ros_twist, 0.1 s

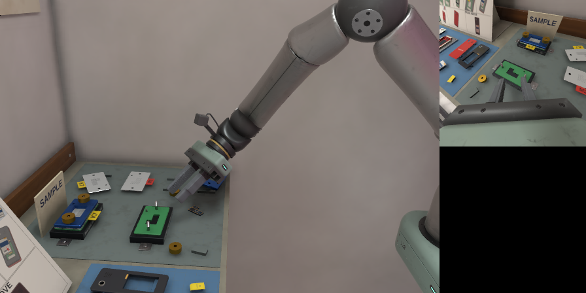R 630 -68 934, 65 45 -61, 56 -83 0, 34. Base. Camera 523 627 1337, 2 -92 -38, -100 -4 4

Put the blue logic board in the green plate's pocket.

twist: {linear: {x: -0.032, y: -0.020, z: -0.004}, angular: {x: 0.07, y: 0.02, z: -1.32}}
gripper: {position: 0.034}
cmd_vel: {linear: {x: 0.000, y: 0.000}, angular: {z: 0.00}}
